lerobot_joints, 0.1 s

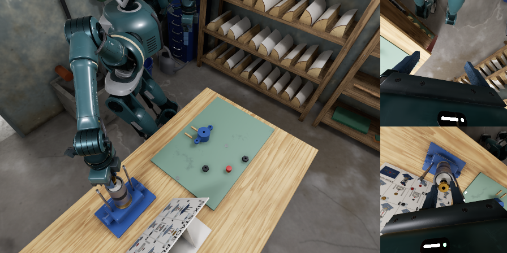R joints -4 142 -70 79 -9 63 99, 165 -697 247, 0 0 -100, -20 98 0, 31. L joints 110 36 -78 130 -62 97 -82, 271 98 273, 0 0 -100, 0 100 0, 110. Torso joints 388. Base. Camera 443 -971 937, -8 60 -79, 99 16 2
{"right_j1.pos": -4.1, "right_j2.pos": 141.6, "right_j3.pos": -70.0, "right_j4.pos": 79.5, "right_j5.pos": -9.2, "right_j6.pos": 63.1, "right_j7.pos": 98.5, "right_grip.pos": 28, "left_j1.pos": 110.0, "left_j2.pos": 35.7, "left_j3.pos": -78.2, "left_j4.pos": 130.5, "left_j5.pos": -62.1, "left_j6.pos": 96.6, "left_j7.pos": -81.9, "left_grip.pos": 100, "t1.pos": 387.9, "forward.pos": 0.0, "left.pos": 0.0, "turn_left.pos": 0.0}

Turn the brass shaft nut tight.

{"right_j1.pos": 2.5, "right_j2.pos": 139.4, "right_j3.pos": -67.3, "right_j4.pos": 79.4, "right_j5.pos": -18.8, "right_j6.pos": 64.4, "right_j7.pos": 75.3, "right_grip.pos": 28, "left_j1.pos": 110.0, "left_j2.pos": 35.7, "left_j3.pos": -78.2, "left_j4.pos": 130.4, "left_j5.pos": -62.1, "left_j6.pos": 96.6, "left_j7.pos": -81.9, "left_grip.pos": 100, "t1.pos": 387.9, "forward.pos": 0.1, "left.pos": 0.1, "turn_left.pos": 0.0}
